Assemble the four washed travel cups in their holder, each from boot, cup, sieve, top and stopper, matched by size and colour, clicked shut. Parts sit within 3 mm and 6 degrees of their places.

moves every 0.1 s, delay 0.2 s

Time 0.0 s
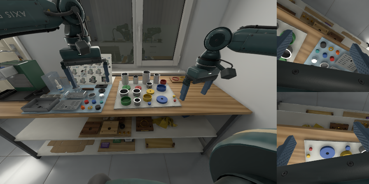C536 R559562328500600499407500464110e617511280 L453546328499600500407499464110e411503267 E480535

hold
R500497500 L500497500
R500490500e500491500 L500490500e500491500
R500482500e500482500 L500482500e500482500
R500477500e500477500 L500476500e500477500
R500477500e500477500 L500477500e500477500
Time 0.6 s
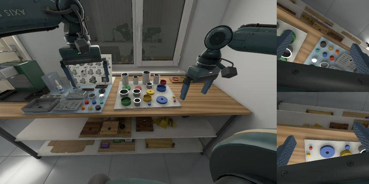C536 R559562328500600500407500464110e617511279 L453545328499600500407499464110e411503267 E480535

R500479500e500478500 L500480500e500478500
R500487500e501484500 L500487500e499484500
hold
R500500500
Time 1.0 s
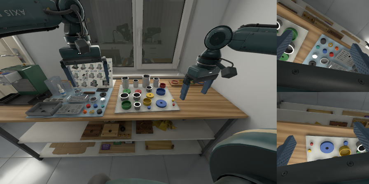C536 R559562328500600500407500464110e617511280 L453546328499600501407499464110e411503267 E480535

hold
hold
hold
hold
B500497503
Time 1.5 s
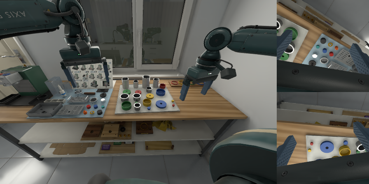C536 R559563327500600499407500464110e617511280 L453546328499600500407499464110e411503267 E480535

B499494507
B499490512
B499487516
B499484520
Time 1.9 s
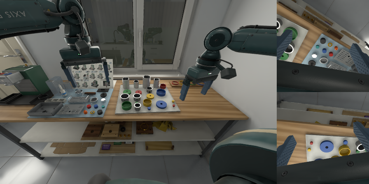C536 R559562327500600499407500464110e617511279 L453546328499600500407499464110e411503267 E480535

B498481524
B498478527
B497475530
B497472534
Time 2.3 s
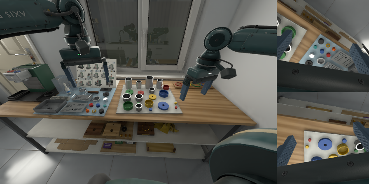C536 R559562328500600499407500464110e617511280 L453546328499600500407499464110e411503267 E480535

B497469538
B498467540
B498466542
B497464544
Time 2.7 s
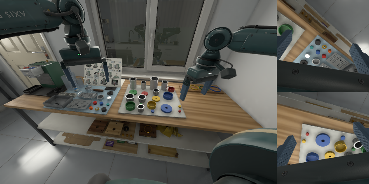C536 R559562328500600499407500464110e617511280 L453546328499600501407499464110e411503267 E480535

B497462546
B497460548
B497460549
B497460550
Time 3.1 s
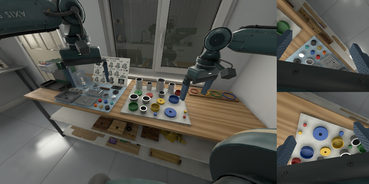C536 R559562328500600499407500464110e617511280 L453546328499600501407499464110e411504267 E480535

B497459551
B497458551
B497458550
B498459550
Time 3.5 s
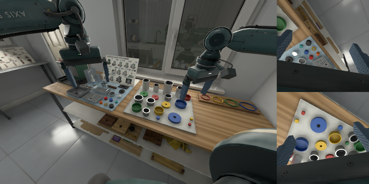C536 R559562328500600499407500464110e616511277 L453546328499600501407500464110e410503268 E480535

B498460549
B497461548
B497462546
B497464544
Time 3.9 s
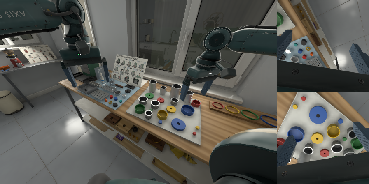C536 R560562327500600499407500464110e617511279 L453546328499600500407500464110e411503267 E480535

B497466543
B497468540
B498470537
B498472533
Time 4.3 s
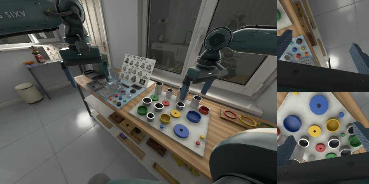C536 R559562328500600499407500464110e617511280 L453546328499600500407499464110e411504267 E480535

B498475530
B498478527
B498481524
B498484519
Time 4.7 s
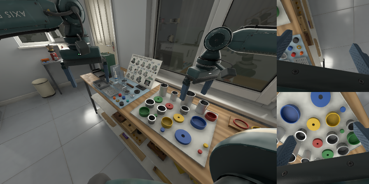C536 R559563327500600499407500464110e616511278 L453546328499600500407499464110e410503268 E480535

B499488515
B499491511
B499494507
hold
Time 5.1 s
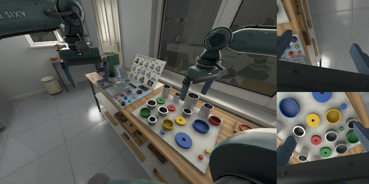C536 R559563328500600499407500464110e617511279 L453546328499600500407499464110e410503267 E480535

hold
hold
hold
hold
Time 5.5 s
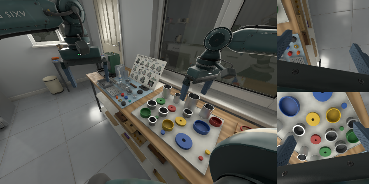C536 R560562328500600499407500464110e617511280 L453546328499600500407499464110e411503267 E480535

E498500
E481502
E452506
E417511
E390515
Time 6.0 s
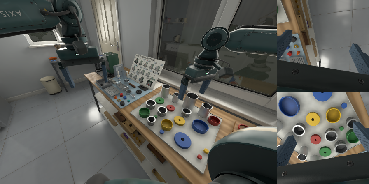C537 R553562331500600499409500458110e613511287 L447546324499600500409499459110e409503261 E476535

E379516
E389515
E417511
hold
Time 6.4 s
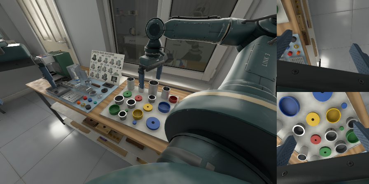C540 R507561343500600499433500426110e580509327 L412544295499600500433499426110e402502222 E453538

hold
hold
hold
hold
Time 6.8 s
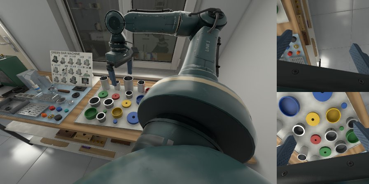C541 R481560342500600500451500413110e556509342 L399544274499600500451499413110e405501201 E440540

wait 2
R501492501500500500490
R503487502501501501500
R508494506502504502500
R513508510503507503500
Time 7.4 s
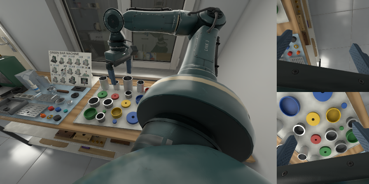C541 R481558342500600500451500413102e555508342 L398544274499600500451499413110e405501200 E440540

R515519512504507504500
R513524511504506504500e519536502
R512525510504506503500e519512492
R514528511504507503500e522485480
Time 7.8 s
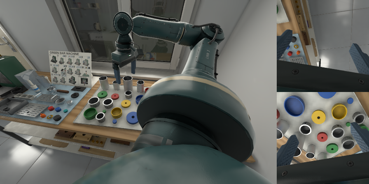C541 R485562346495600504444501417100e561518343 L398544274499600500451499413110e405501200 E440540

R519537515505509505500e526471470
R524546519506511506500
R526550520507512507500
R526550520507512507500
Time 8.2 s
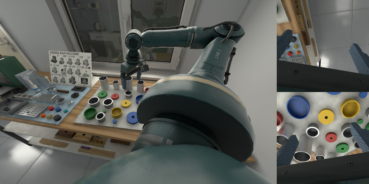C541 R493578353489599513433502426100e573514333 L398544274499600500451499413110e405501200 E440540

R526550520507512506500
R526550519507511506500
R525550518506511506500
R521547515505509505500
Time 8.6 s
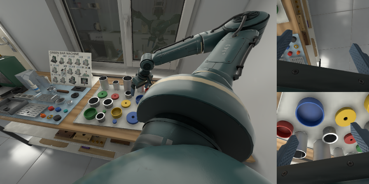C541 R503599361483595525421502438100e576510328 L398544274499600500451499413110e405501200 E440540

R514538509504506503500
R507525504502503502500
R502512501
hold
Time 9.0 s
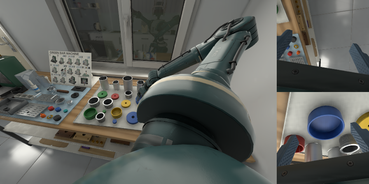C541 R510615365480593531416500446100e575515331 L398544274499600500451499413110e405501200 E440540

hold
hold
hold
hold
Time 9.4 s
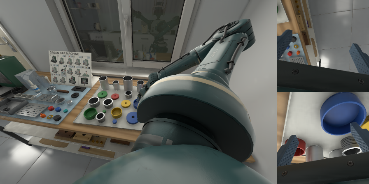C541 R510616366479593531416500446100e575515332 L398544274499600500451499413110e405501200 E440540

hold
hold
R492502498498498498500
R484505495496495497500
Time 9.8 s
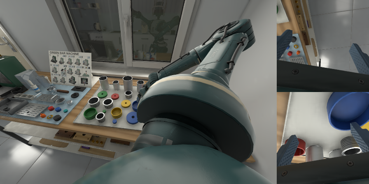C541 R510616366480593531416500446100e575515332 L398544274499600500451499413110e405501200 E440540

R480510494494492495500
R481513493493490494500
R487516495495493496500
R494516498
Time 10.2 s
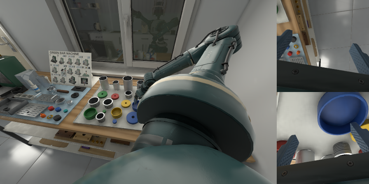C541 R503619363483596522422501438100e571521338 L398544274499600500451499413110e405501200 E440540

R500511499
R504510500500500498474
hold
R506509500
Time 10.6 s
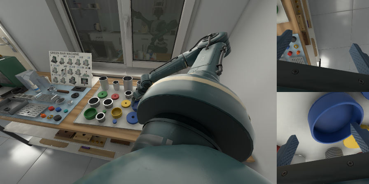C541 R500621363480596520423498436100e569524340 L398544274499600500451500413110e405501201 E440540

hold
hold
hold
R507505502
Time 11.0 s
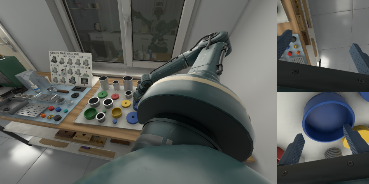C541 R500621362480596519424497436075e570523340 L398544274499600500451500413110e405501201 E440540

R510497503500502495500
R520488505500506496500
R533481509501511498500
R546480511501516499500e516469473
R553487513500518499500e515473473
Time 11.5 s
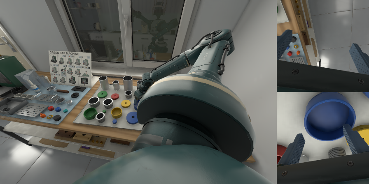C542 R505618363484597520420499440074e572517335 L398544274499600500451499413110e405501200 E440540

R556493514500519499500
R557496514500520500500
R557496513500520500500
R557497514500520500500
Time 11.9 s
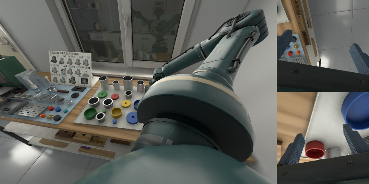C541 R527614369490597524407500462074e577507325 L398544274499600500451499413110e405501200 E440540

R556497513500519499500
R557497513500519499500
R557496513500519500500
R557497513500520500500
